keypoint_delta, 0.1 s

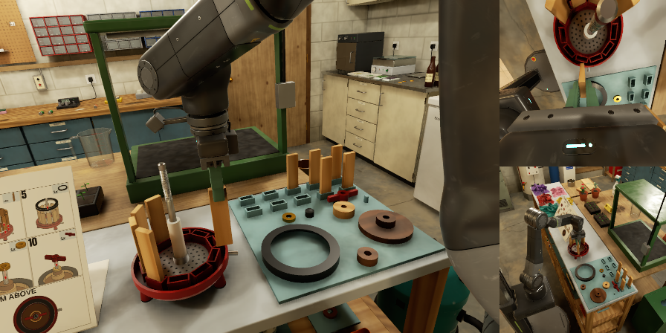R -79 268 493, 0 100 0, -20 0 98, 11. Base. Camera 471, -3 41 91, 100 7 0

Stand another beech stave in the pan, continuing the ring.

R467501459495499510500499489 B500500500
